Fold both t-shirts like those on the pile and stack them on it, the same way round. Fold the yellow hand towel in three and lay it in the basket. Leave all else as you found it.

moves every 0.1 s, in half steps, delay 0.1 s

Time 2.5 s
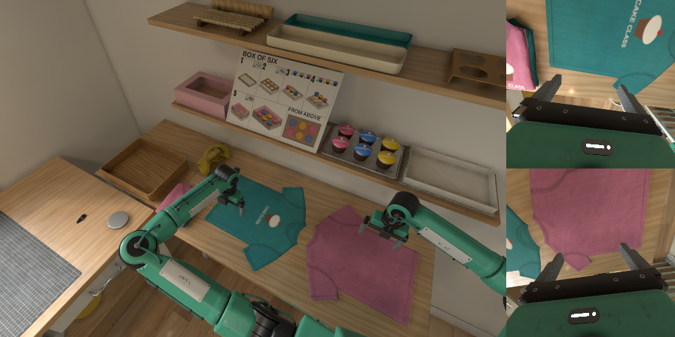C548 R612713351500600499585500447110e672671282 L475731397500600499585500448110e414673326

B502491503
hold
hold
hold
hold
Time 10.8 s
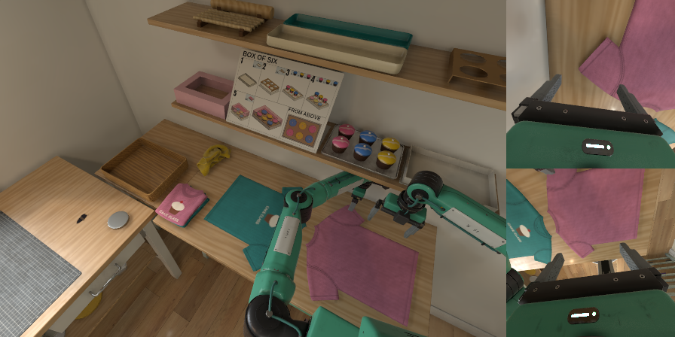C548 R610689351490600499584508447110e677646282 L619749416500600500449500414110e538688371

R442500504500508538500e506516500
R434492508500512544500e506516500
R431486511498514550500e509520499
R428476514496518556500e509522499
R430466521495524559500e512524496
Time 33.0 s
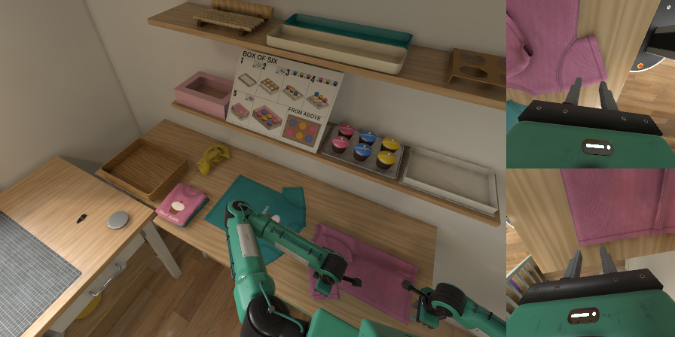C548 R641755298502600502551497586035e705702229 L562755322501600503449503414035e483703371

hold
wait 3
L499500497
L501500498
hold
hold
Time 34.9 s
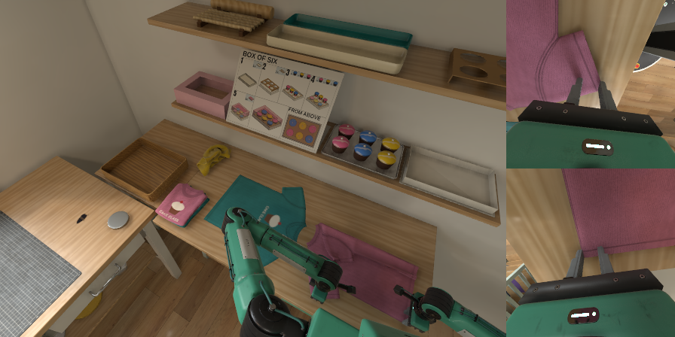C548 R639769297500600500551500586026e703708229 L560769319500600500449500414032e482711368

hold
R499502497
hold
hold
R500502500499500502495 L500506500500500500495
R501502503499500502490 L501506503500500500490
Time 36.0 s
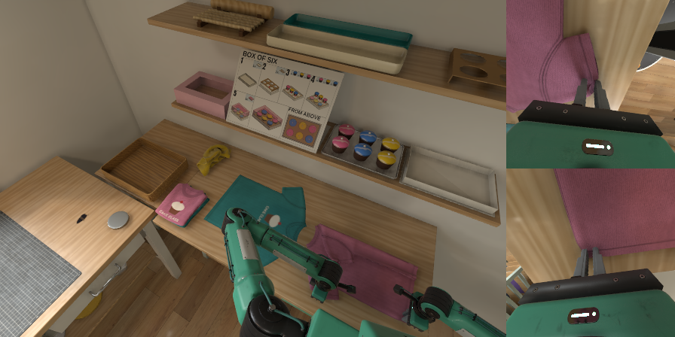C548 R640770298500600500551500586009e703709229 L561769320500600500448500414014e482711368

R503502505500500500495 L502504507500500500497
R503502505 L502504507
L503504505
R501502503 L503504505
L503504505
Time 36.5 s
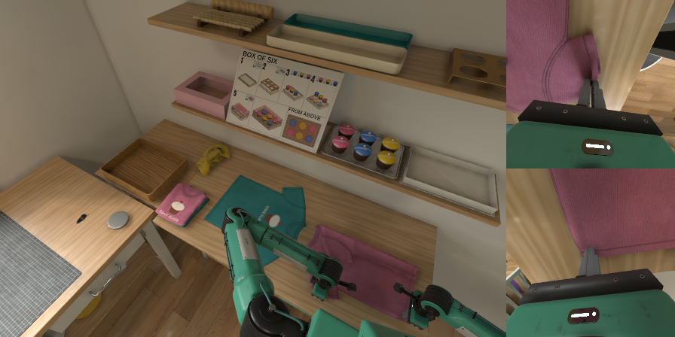C548 R641770299500600500551500586000e702709230 L562769321500600499448499414004e481710369

L503504505
hold
hold
hold
R499490497
R499480497500500500519
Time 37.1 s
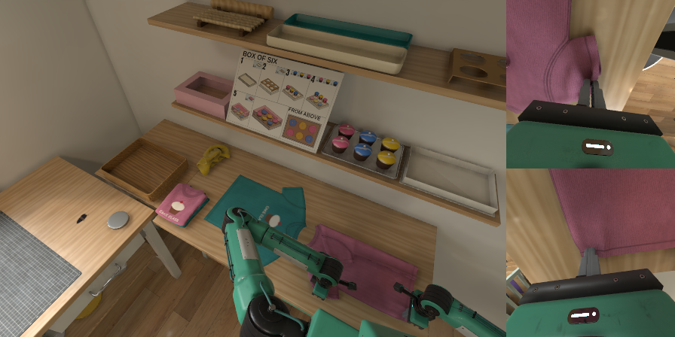C548 R641770299500600500551500586000e702709230 L562769322500600499448499414004e482710369

R497480497
R496486494500500500530
R496492494
R495496496
R497500497
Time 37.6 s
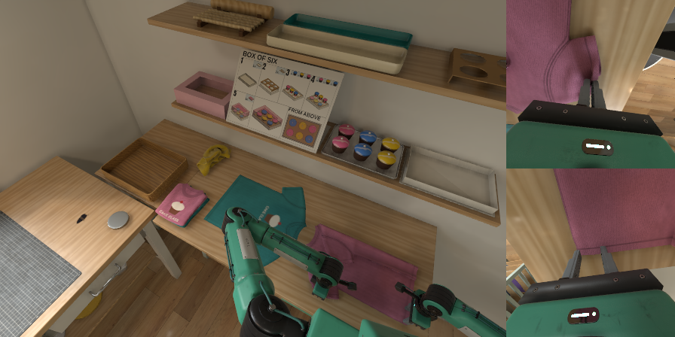C548 R640766298500600500551500586038e703708230 L562769322500600499448499414004e482710369

R499502497
R499506497
R498510499
R498516499
R498516499
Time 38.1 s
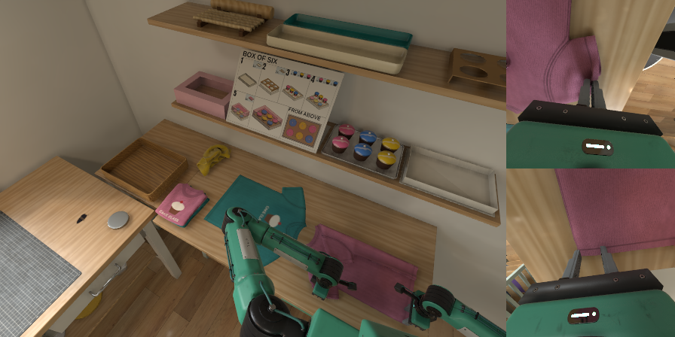C548 R640768298500600500551500586038e703708229 L562769322500600499448499414004e482710369

R498510499
hold
hold
R500502500500500500492
R501502503500500500490
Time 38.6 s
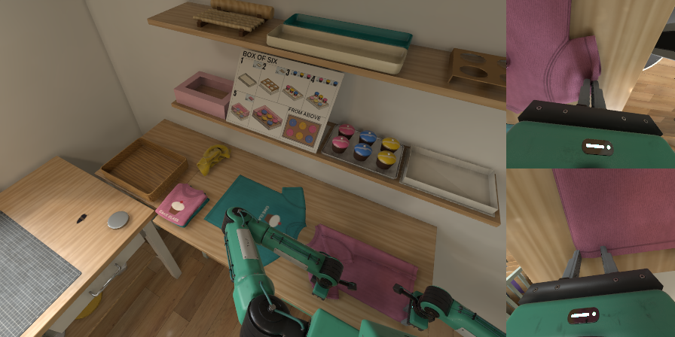C548 R640770298500600500551500586038e702709229 L562769322500600499448499414004e482710369

R503502503
R503502503500500500491
R503500505
R503500505500500500497
hold
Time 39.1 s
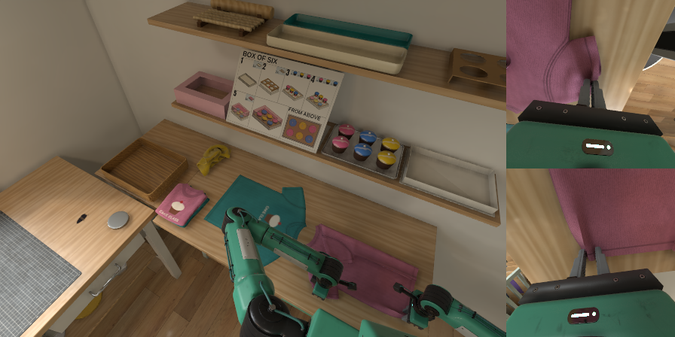C548 R641770299500600500551500586016e702709230 L562769322500600499448499414004e482710369

R501500503500500500494
R503500503
R503500503500500500497
R503500503
R503500505500502500495
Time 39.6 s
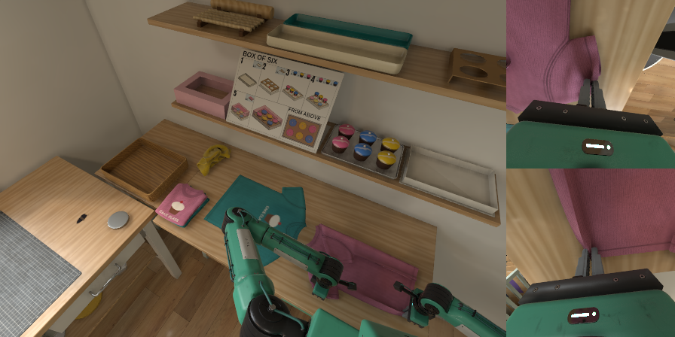C548 R641770300500600500551500586006e702709230 L562769322500600499448499414004e482710369

hold
R501500503
R501500503
hold
hold
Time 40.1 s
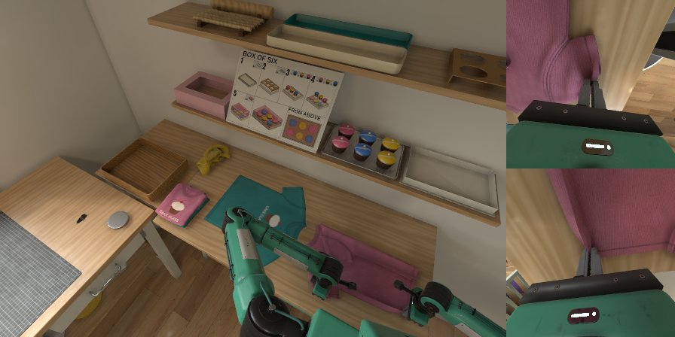C548 R642770301500600500551500586003e702709231 L562769322500600499448499414004e482710369

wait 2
R500496500 L499494502
R500492500499500502500 L499482502
R500490500497500503500 L501472503
R500488500495500503500 L501466503499500502500
R500486500495498503500 L504462506497500501500
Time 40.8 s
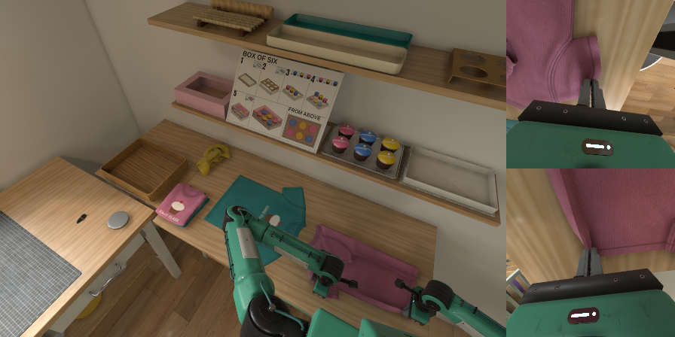C548 R642769302499600498552502586003e702709231 L563766323500600499449499414004e482709369

R501484503492498504500 L507460511495500503500
R503484503492500506500 L511456518495500503500e507470511
R504484506490500505500 L513454523494500504500e511466512
R506482508489500507500 L519452532492500504500
R506480513487500508500 L525452538490500505500
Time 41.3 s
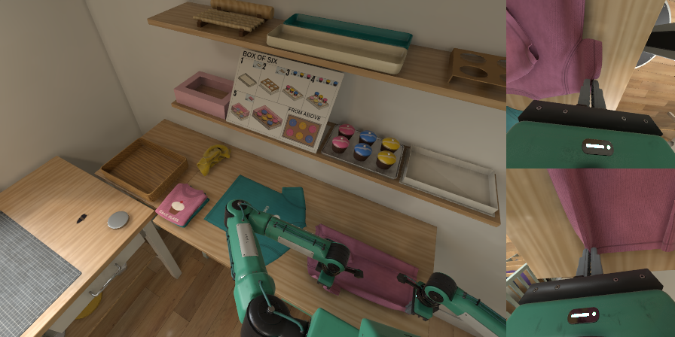C548 R643765303495599491551511586003e702707233 L565755328497600495449494414004e484702372

R508482515487500508500 L530456550489500507500
R510484516485500508500 L535460558487500508500
R511486518484500510500 L541468566484500510500
R512488521482500511500 L544476570484500511500
R514492521482500511500 L546488572484500511500
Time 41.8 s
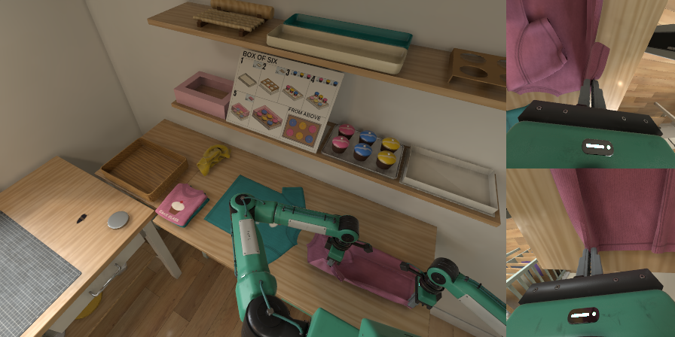C548 R645761308487597478549526583003e701705239 L574745343490598483450480416004e489696374

R514496521482500511500 L546498572482500511500
R513500519482500511500 L543510567482500511500
R511502518482500511500e488498536 L539518561482500511500
R510504516484500511500e491492535 L533526553481500513500
R508506513484500510500e491492533 L527532545481500513500e560498497
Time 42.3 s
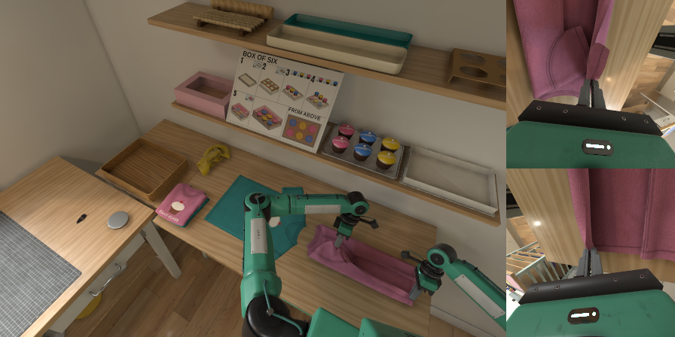C548 R649761313477590462546544577003e699706247 L586747361480592466453461421004e502696375

R506508508485500508500e490494530 L522534535484500511500e558488498
R504506508487500508500e491494528 L516532527484500510500e551498494
R503506505489500509500e491494527 L511532518487500508500e545510492
R501506503489500507500 L508532513487500508500e543508491
R502506501490500505500e492492523 L506528508489500507500e540500492
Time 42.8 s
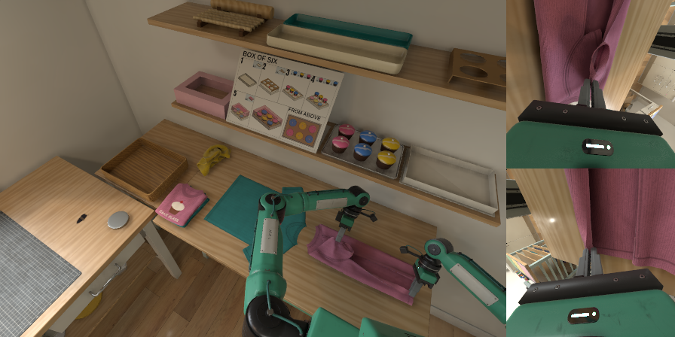C548 R650763316470582451542557571003e696703254 L590756369472583452457445428004e515697374

R500506500490500505500 L503524503489500507500e536502493
R498504499492500506500e491496520 L501522503490500505500e528508492
R498504499492500504500 L499518502492500506500
L498510499
L499504497
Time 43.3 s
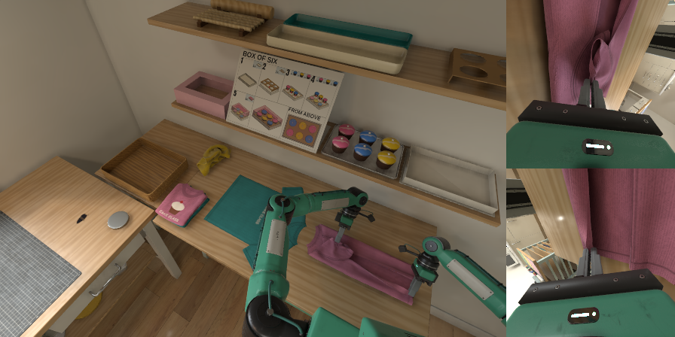C548 R651765316467577445539564566003e695702258 L591762371467577445461436434004e522698373

hold
hold
hold
R500498500500500500510 L500498500498500499509
R499496502500500500523e499488510 L501496503498500499522
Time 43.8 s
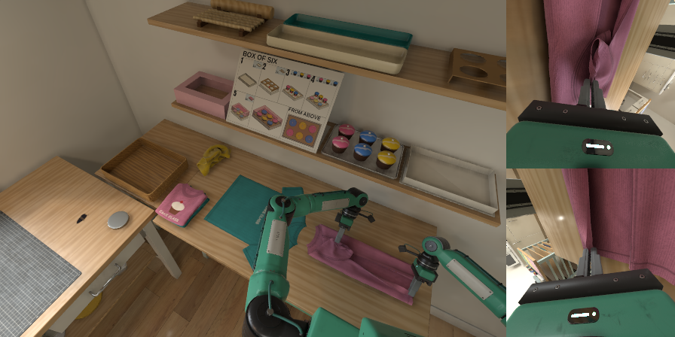C548 R651765316467577445539564566005e695702258 L591762371467577445461436434004e523698373

R501494504 L503496503
R504494508 L504494508
R508496513 L506496513
R514496521 L511496518
R518496529 L516498527
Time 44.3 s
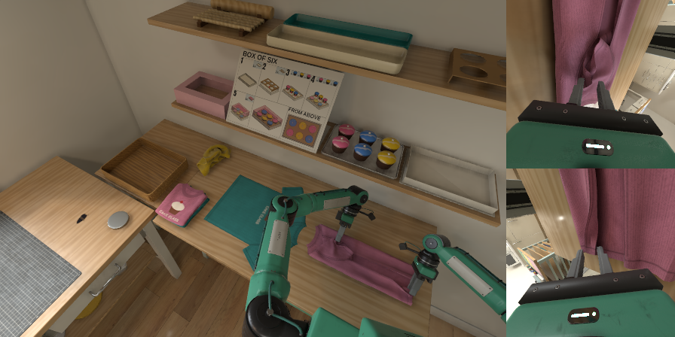C548 R652764319467577445539564566026e694700260 L593762373467576444461435434026e525698372

R520496534500500500503e482488534 L519496532
R517496531e484482537 L518496529
R514496521501502498500e488488523 L515496524503502499505
R506492508505510491500 L515494513503510491500
R498486499508520482505 L517486506506518483503
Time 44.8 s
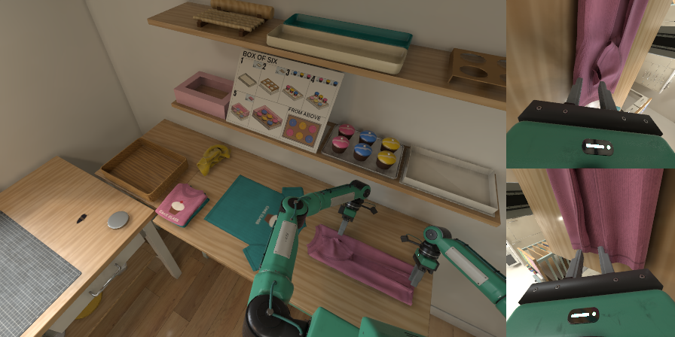C548 R657763326467577445540564566029e691698266 L598761381467577445460436435031e534697370

R494480494510524476500 L523480493505524478500
R492474491511524474503 L529476489505524478503
R492472491512526477500 L537476485505524478500
R492474491512526477503 L540476482505524478503
R491480491510526476500 L542480476506524477500
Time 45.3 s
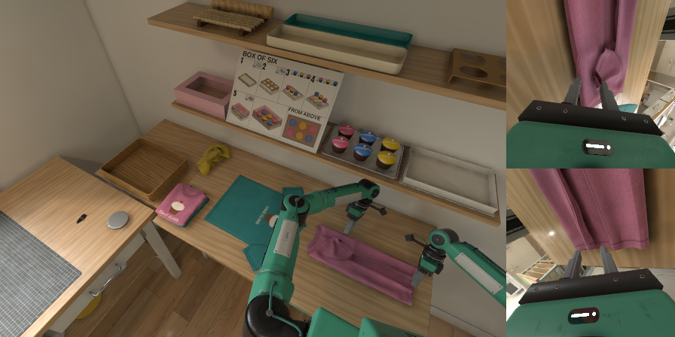C548 R656758325474588460566546559040e697693260 L606757380472585455436448443040e535694370

R491484491509526478500 L542486474505526478500e515488494
R491490491511528480500e513482481 L543492472506528481500e524488491
R489496490512532483500 L544496468506532481500
R489498490513534485500 L548498463506534483500
R487498487513534485504 L553498461508534484504
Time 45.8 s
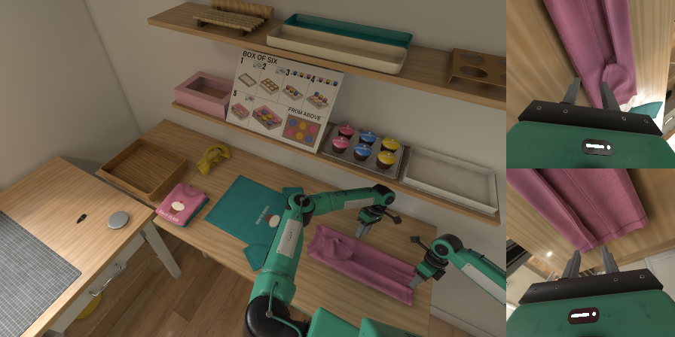C548 R654755323483595475586527543040e701688253 L618754373478591466415465460040e539691369

R485498487513534485500 L558498458508532484500
R484498486513534485500 L559498456508532482504
R485498487513534485500 L559500454506534483500e546494475
R485498489513534485500 L559500454506534483500
R487498489515534486500 L559498456508534484500
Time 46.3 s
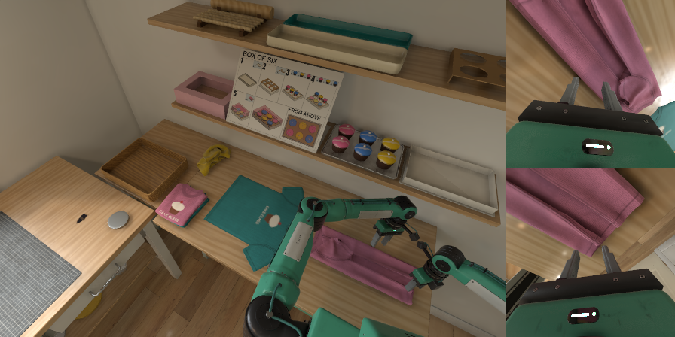C548 R651755320490599491598511517044e704687246 L633755362483596478403480487045e549691365

R487500489513534485504 L554500457508532482500
R486498491513534485500 L551500460506534481500
R488498492513534485500 L546500463506534483503
R490500492511532491500 L540500467506530487500
R491500495508530496500 L538500468508528490500
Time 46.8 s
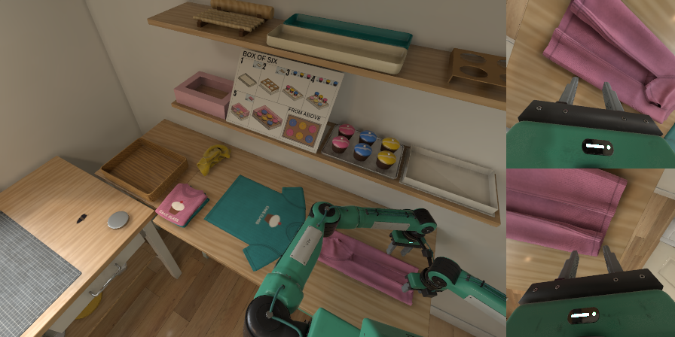C548 R648755318502600505599498487048e704687243 L648755352492599488401494516048e558691359

R493500496507528498500 L535502471509526492500e531490477
R492502497506528500500e500500500 L532504473509526492500
R493504496506528500500e501500498 L530504474506526494500
R492502497506528500500e498508499 L527504475506526494500
R494502498507526498500 L527504477507526492500
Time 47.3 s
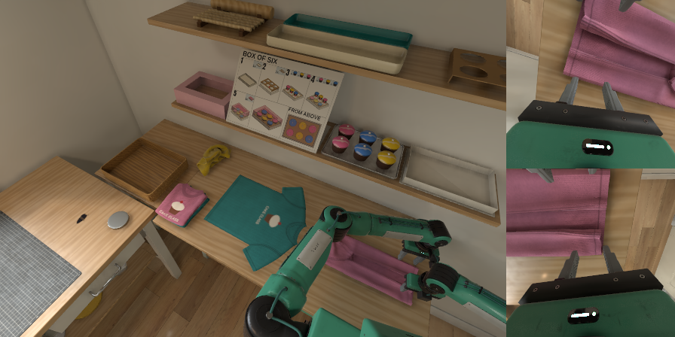C548 R647756317505599510592499462048e705688242 L657756345496600496408498539048e566689354

R496504499507524498500 L523506480507524492500
R496502499504516499500 L513504487504516495500
hold
hold
hold
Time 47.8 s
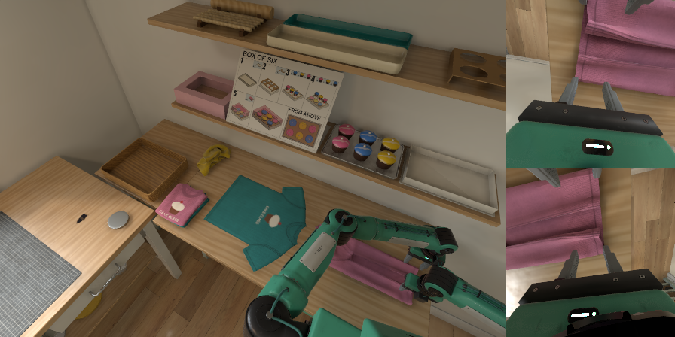C548 R646757317507599513586500449048e705690241 L662757342500600500414500552048e569689351

hold
hold
L496496499
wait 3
R496514501497500501500 L497514497
R496528501496500501500 L497528495
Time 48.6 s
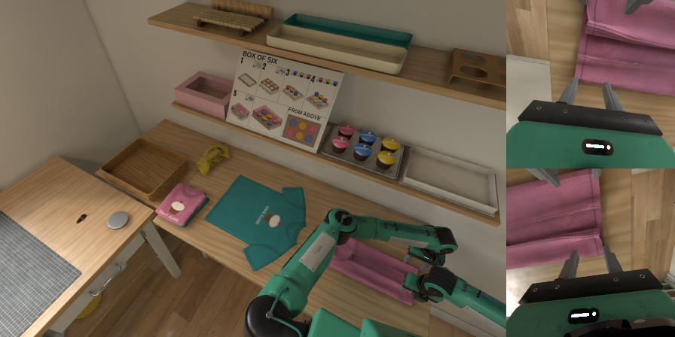C548 R646757317507599512586500449048e705690241 L661757342500600500414500551048e569689351

R496534501495500503500 L498534493
R498530499 L500528494
R498526499497500503500 L498526493
R498522499 L497522495
R497518501497500501500 L498518499
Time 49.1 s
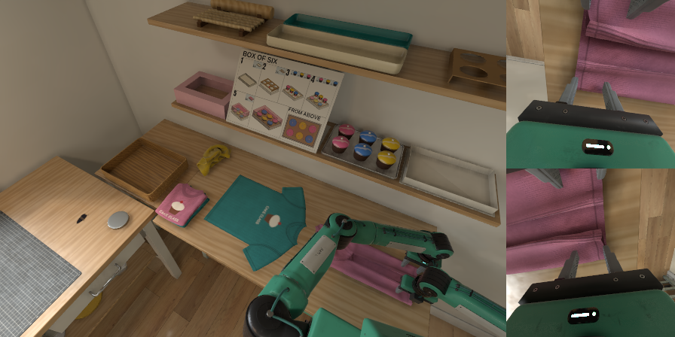C548 R646766317505600508586500449048e703694242 L662766341500600500414500551048e570694349

R496516501 L498516499500500500497
R496514499 L496516499
R498512499 L496512499
R498506499 L496506499
hold
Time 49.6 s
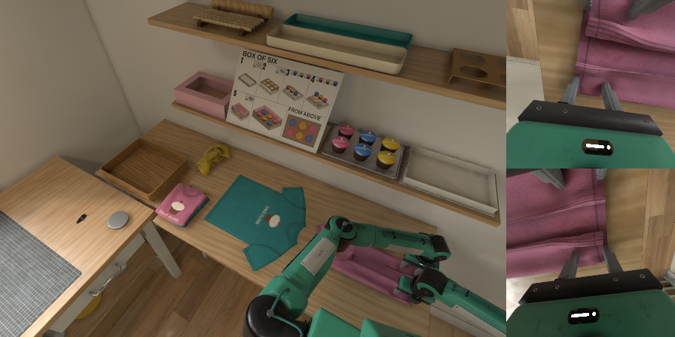C548 R646769317504600508586500449048e703696243 L662769340500600500414500551045e570696348

hold
L497504501500500500503
hold
hold
L496504499
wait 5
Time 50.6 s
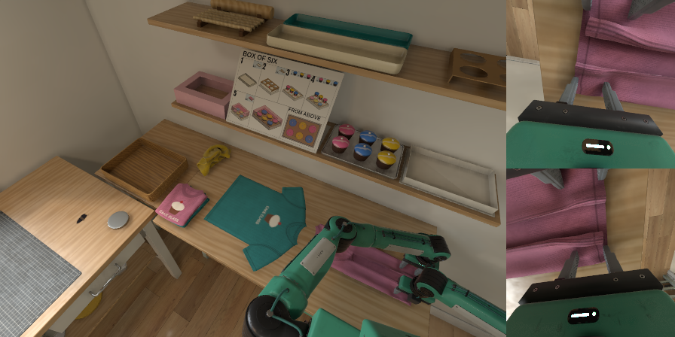C548 R646769317504600508586500449048e703696243 L662769340500600500414500551048e570696348

R496504501500500500491 L496504501500500500492
R495504503500500500490 L493504502500500500490
R493504502500500500495 L491504503500500500490
R493504502500500500490 L491504503500500500490
R493504502 L491502503
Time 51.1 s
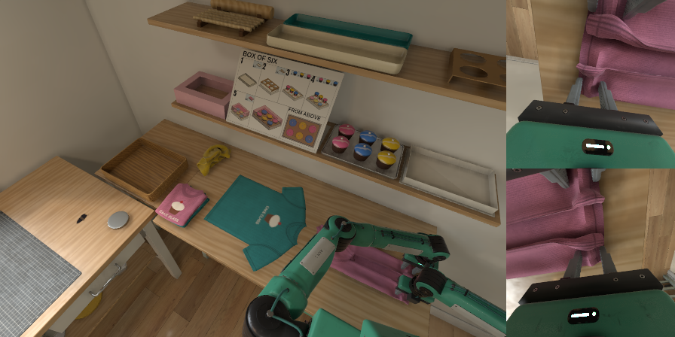C548 R645769317505600508586500449029e703697244 L661769341501600500414500551028e569696349

R493504502500502500493e497500509 L492502504499500502494
R491502503e499496508 L490502505
R491502503500500500494 L491502503500500500494
R492504504 L490502505
R493504502500500500494 L491502503500500500493
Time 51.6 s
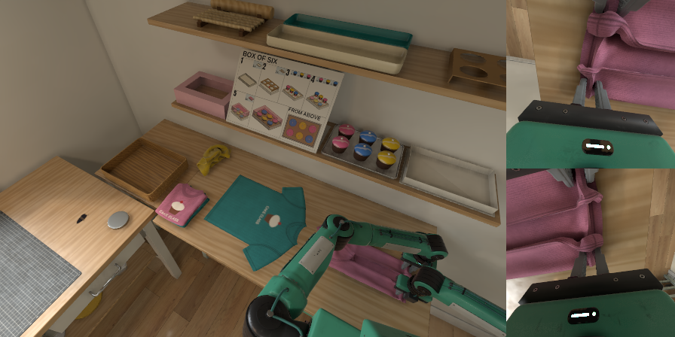C548 R644769318505600508586500449017e702696245 L660769342500600500414501551017e568696350

R491502501 L491502503
R491502503500500500495 L492502504500500500495
R491502503 L492502504
R493504502 L491502503
R493504502 L491502503
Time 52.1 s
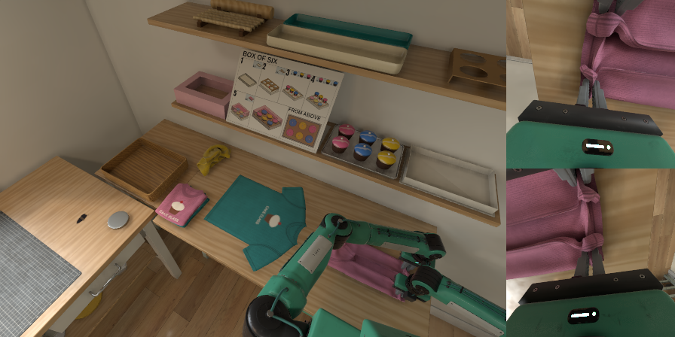C548 R643769319505600508586500449008e702696247 L659769342501600500414501552007e567697351

R491504501 L491502503
L492502504
hold
hold
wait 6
R496490501501500498500 L496490501503500499500
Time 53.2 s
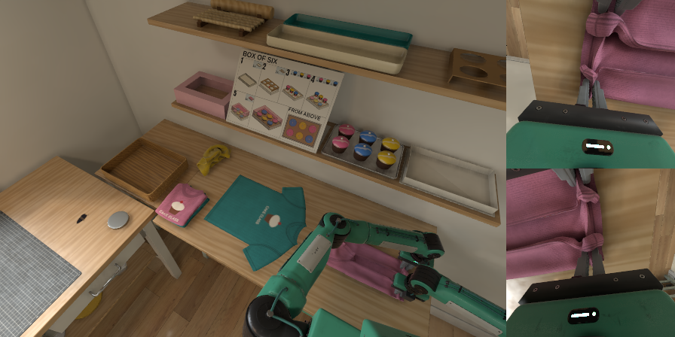C548 R642769319505600508586500449008e701696248 L658769343501600500414501551007e566697352

R494478500502500494500 L493476502504500495500
R493468502504500493500 L492466504503500492500e485478518
R491464501504500493500 L491462503503500492500
R491462503503500492500 L491460503503500492500
R491464503503500492500 L489462503503500492500
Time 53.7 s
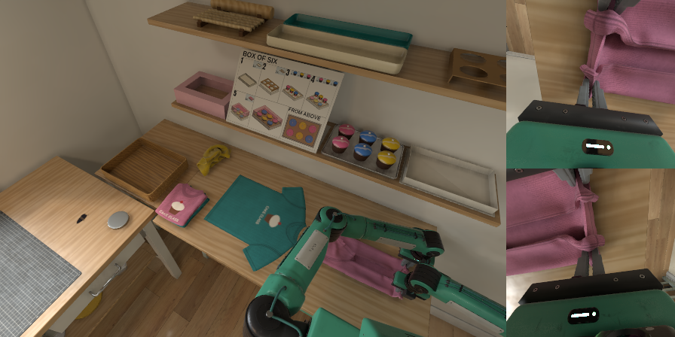C548 R641763320510599510586497449008e701694249 L657763344505600502414503551007e563693355

R487462506501498490500 L485460508501498490500
R480462508502498488500 L480460510502498488500
R474460515501500485500 L474460515500500487500
R469458517501500485500e477474556 L469460517498500487500
R464458520501498485500 L463456522498500487500
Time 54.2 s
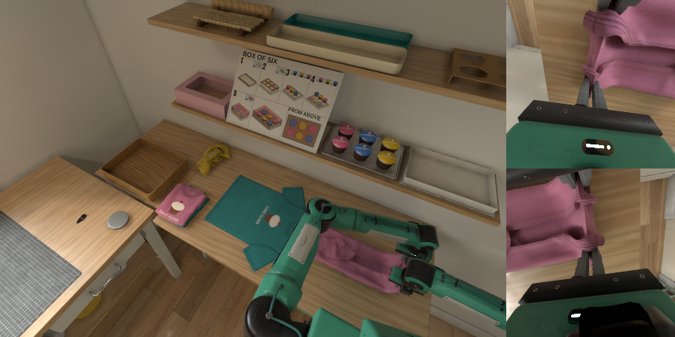C548 R637753322519597512585489449007e699690256 L652753346515599503415511551007e554689362

R459456522503498486500 L458456524500500487500
R453456527503500486500 L454456525500500487500
R453458527503500486500 L454458525499500489500e437482530
R469474517 L467472516498500493500
R488488504499500496500
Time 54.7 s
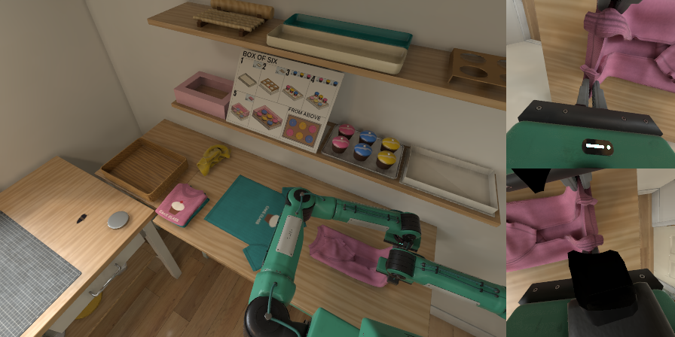C548 R626743329531594514584480450007e690684272 L642743353525597503416520550007e538684371

L501500496500500500500
L503500497
hold
hold
hold
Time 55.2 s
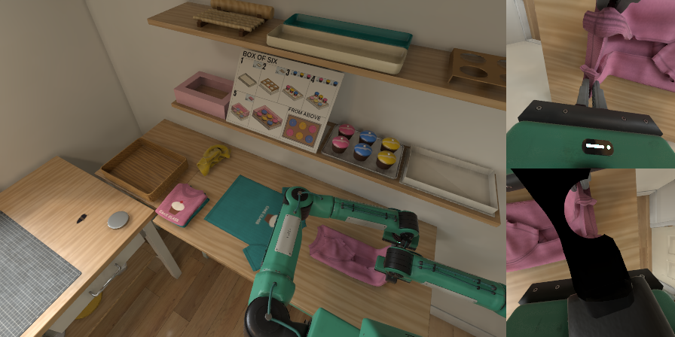C548 R626742329532594513584479450007e688683275 L641742353526597503416521550007e536684371

L498498499
hold
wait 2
B500506500
B500518500
B500534500
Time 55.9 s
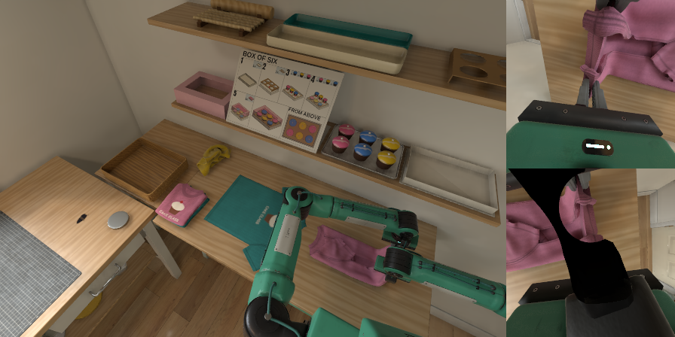C548 R625742329531594514584479450007e688683275 L641742353525597503416520550007e535684372

B500548500
R488498504 B500557501
B500559501
B500554500
B500544500
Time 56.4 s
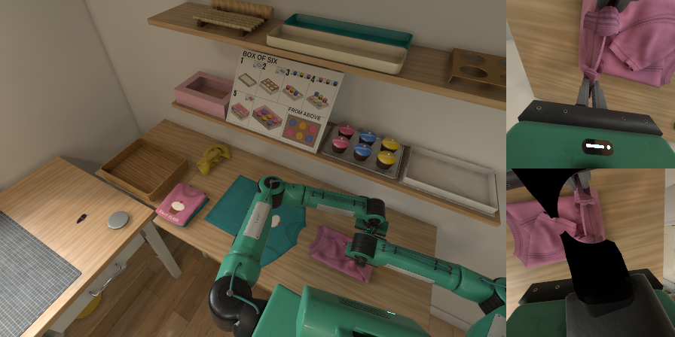C548 R601742344532594513584479450007e667683288 L616742368526597503416521550007e514684384

B500530500
B500514500
hold
hold
hold
